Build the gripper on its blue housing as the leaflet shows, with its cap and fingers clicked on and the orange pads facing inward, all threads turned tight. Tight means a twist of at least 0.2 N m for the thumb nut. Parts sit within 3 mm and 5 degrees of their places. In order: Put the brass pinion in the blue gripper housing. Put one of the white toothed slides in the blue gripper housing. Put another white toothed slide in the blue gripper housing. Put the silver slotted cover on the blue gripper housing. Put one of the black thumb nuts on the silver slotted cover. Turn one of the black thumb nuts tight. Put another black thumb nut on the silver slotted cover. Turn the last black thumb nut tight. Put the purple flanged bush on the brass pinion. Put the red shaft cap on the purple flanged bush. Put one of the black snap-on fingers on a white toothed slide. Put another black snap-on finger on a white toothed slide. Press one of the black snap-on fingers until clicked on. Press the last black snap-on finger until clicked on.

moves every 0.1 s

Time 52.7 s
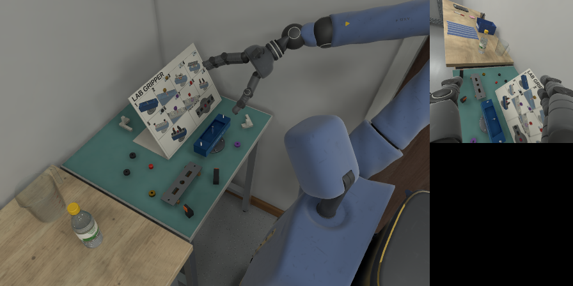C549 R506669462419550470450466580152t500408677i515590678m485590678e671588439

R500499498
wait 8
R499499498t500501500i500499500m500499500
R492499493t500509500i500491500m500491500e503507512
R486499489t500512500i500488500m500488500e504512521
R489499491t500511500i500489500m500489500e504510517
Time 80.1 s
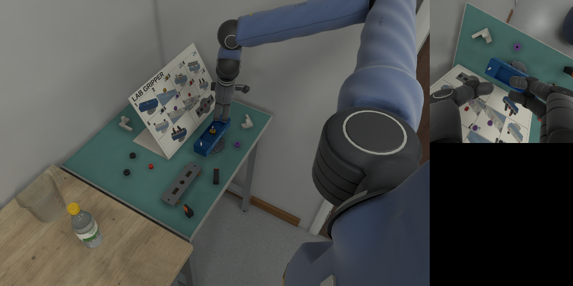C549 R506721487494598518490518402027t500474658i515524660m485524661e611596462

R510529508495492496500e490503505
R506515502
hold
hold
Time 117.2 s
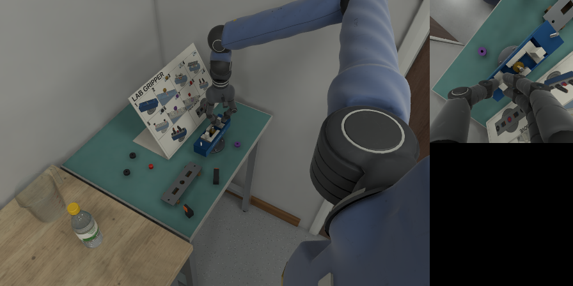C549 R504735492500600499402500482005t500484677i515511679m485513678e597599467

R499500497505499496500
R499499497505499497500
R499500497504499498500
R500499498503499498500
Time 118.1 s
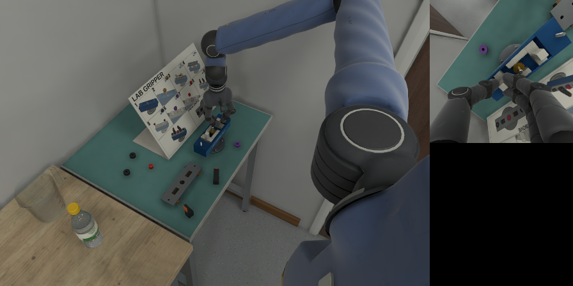C549 R503736491506600507402507481005t500484677i515511679m485513678e592597468

Rt500501500i500499500m500499500
Rt500498500i500502500m500502500
Rt500497500i500503500m500503500
Rt500496500i500505500m500505500
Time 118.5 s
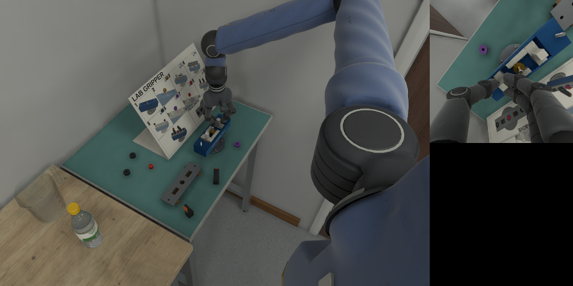C549 R503736491506600507402507481009t500482677i515513679m485515678e592597468

R501498499t500492500i500511500m500508500
Rt500485500i500518500m500515500
Rt500479500i500522500m500521500
Rt500476500i500524500m500524500
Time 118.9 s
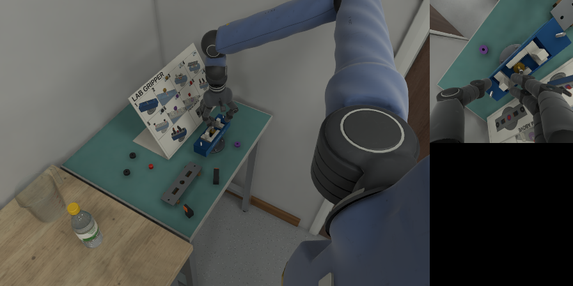C549 R504736491506600507402507481037t500468677i515528679m485528678e592597468

Rt500484500i500518500m500518500
hold
Rt500497500
hold
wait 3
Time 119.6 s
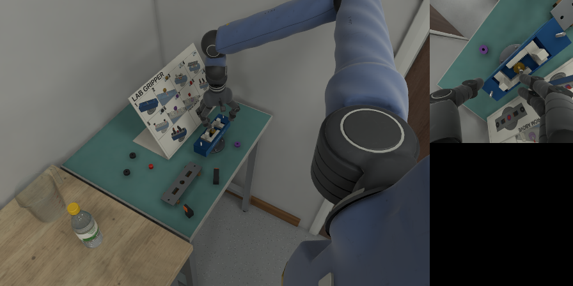C549 R504736491506600507402507481071t500452677i515546679m485546678e592597468

R500491498501498501500
R500480497503495502500
R500468493507489504500e525495492
R499459489514482507500e539496488
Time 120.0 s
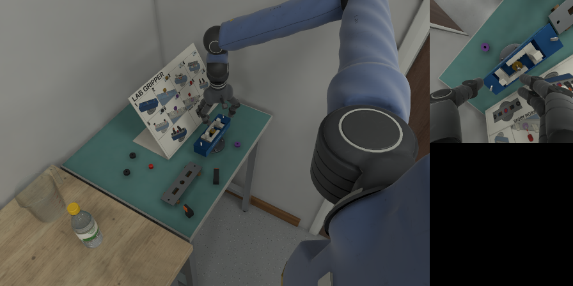C549 R503729490502599512404505473071t500452677i515546679m485546678e598596466

R495453482516474506500e537492487
R489452474513468501500e522488491
R483461466509464496500e504490498
R476473458506460492500e489494504
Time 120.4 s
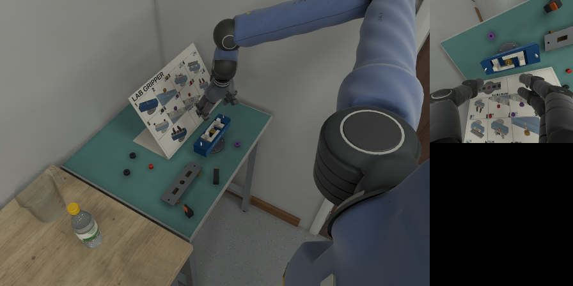C549 R499710480489595529425511435071t500452677i515546679m485546678e609591462

R473487455505459490500e477498509
R473500453504459489500e468500512
R475510454503459489500e465501512
R476517455503459490500e464502511
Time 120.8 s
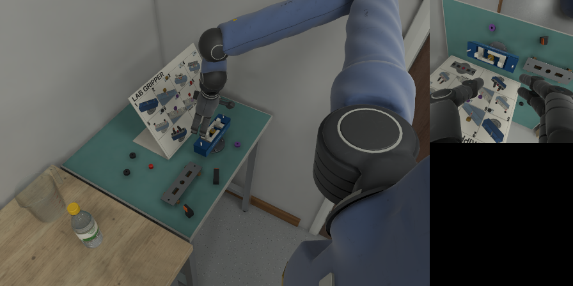C549 R488709461486595527478524405071t500452677i515546679m485546678e597591467

R478521457504459491500e462506511
R479525458505459491500e460508510
R479531459504459491500
R479535461504461491500
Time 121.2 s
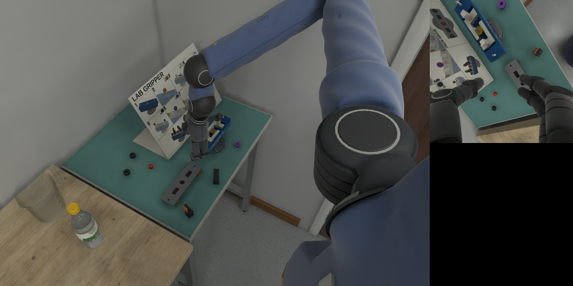C549 R478721443483596525540529413071t500452677i515546679m485546678e578593471

R481539463501463491500
R483543467497466490500
R487540475495473491500
R492532484497483495500
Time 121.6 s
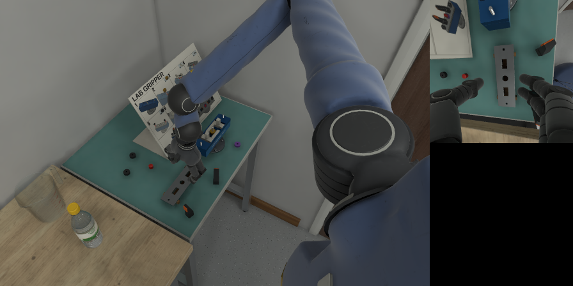C549 R470739430487598516580519443071t500452677i515546679m485546678e555598473

R498521492498491498500
R501509496499496499500
R501502498
hold
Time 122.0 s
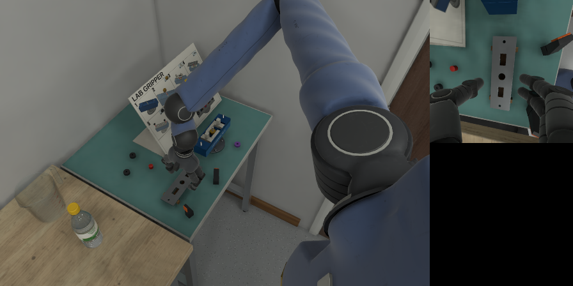C549 R470746427489598513586517451071t500452677i515546679m485546678e550600473

R500499499
hold
hold
R500506502495500496500
R498513505491499492500
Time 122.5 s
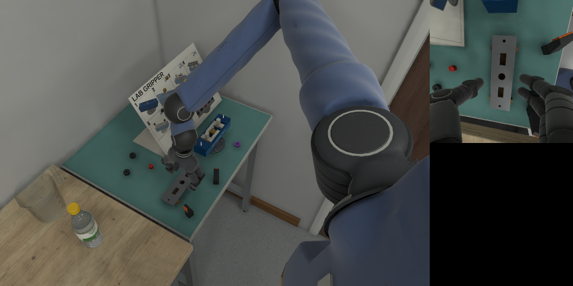C549 R469747428491599511586513450071t500452677i515546679m485546678e549600473

R497517506491499492500
R498518504493500494500
R500515502
R501510500
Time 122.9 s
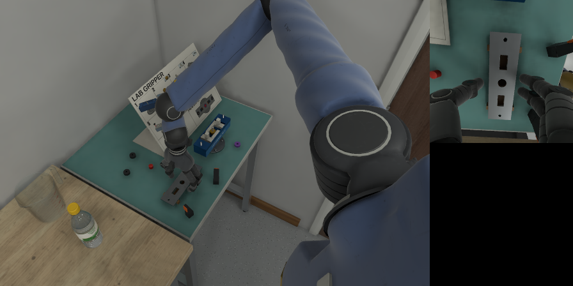C549 R468754430500600500587500450071t500452677i515546679m485546678e543602472

R502504499500500500500
hold
hold
hold
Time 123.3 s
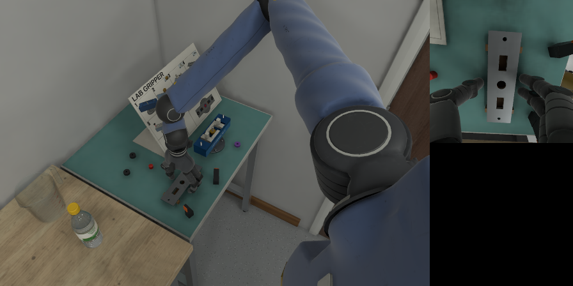C549 R468756430500600500587500450071t500452677i515546679m485546678e542603472

Rt500504500i500495500m500496500
Rt500505500m500495500
Rt500505500i500495500m500495500
Rt500505500i500494500m500495500
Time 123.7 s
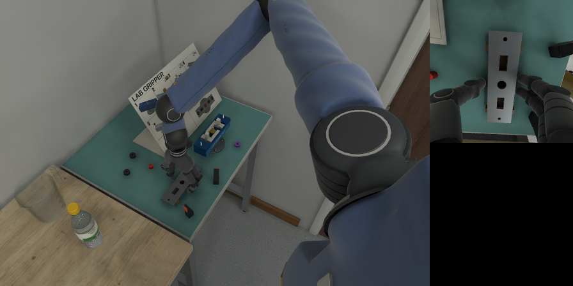C549 R468757430500600500587500450062t500457677i515541679m485542678e542603472

Rt500505500i500494500m500494500
Rt500505500i500494500
Rt500506500i500499500m500494500
Rt500503499i500497499m500498499
Rt500509498i500493498m500494498
Rt500514496i500488497m500489497
Rt500516496i500487497m500488497
hold
Rm500488498
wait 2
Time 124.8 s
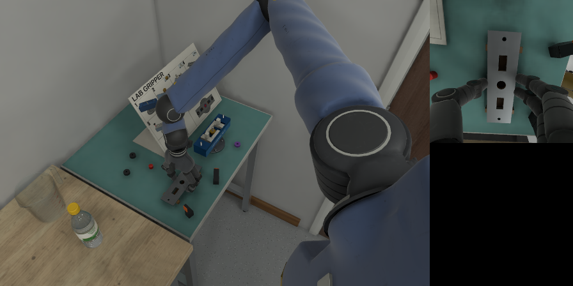C549 R468757430500600500587500450053t500462676i515537678m485537678e542603472

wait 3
R502497499
hold
R501498499
hold
R501496499
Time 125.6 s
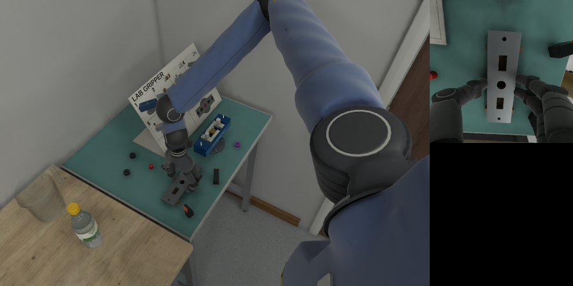C549 R469756430500600500587500450053t500462676i515537678m485537678e542603472

R502484500502500502500
R503470500505500505500
R507459501510500509500e536489501
R510452503515500512500e543490502
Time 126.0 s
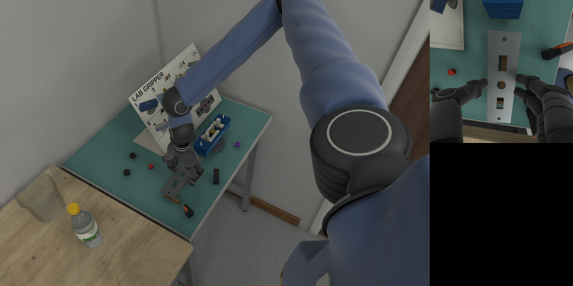C549 R470743431490599511586514451053t500462676i515537678m485537678e552599473

R513446507513500511500
R516444512510500506500
R520446520506500502500
R524450526503501499500e555489492
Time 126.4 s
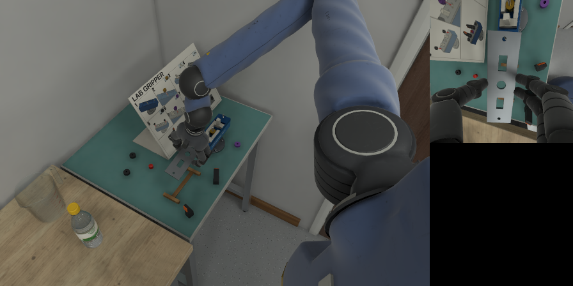C549 R477720438482596523584527454053t500462676i515537678m485537678e573594472

R532457533502501498500e560489489
R537466537502500497500e559488486
R541479541503500496500e553488485
R542492543502501496500e548490484
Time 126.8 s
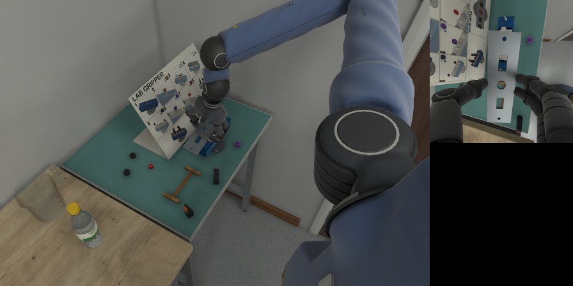C549 R493709455486596526585525454053t500462676i515537678m485537678e597589466

R540508543500501496500e541493485
R536521539496501495500e528497489
R529530532488500493500e511501496
R520534524482500492500e491505504
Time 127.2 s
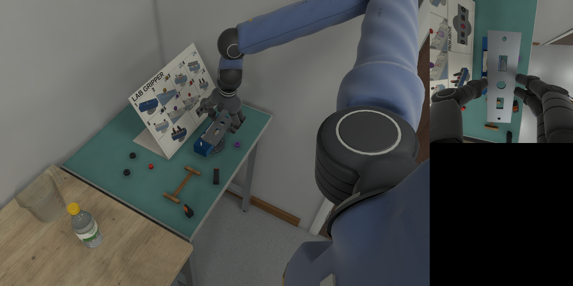C549 R507719471494599514587512452053t500462676i515537678m485537678e609587462

R510533515484500494500e481506508
R506530508489500496500e480507508
R503517502495500498500e488506505
hold
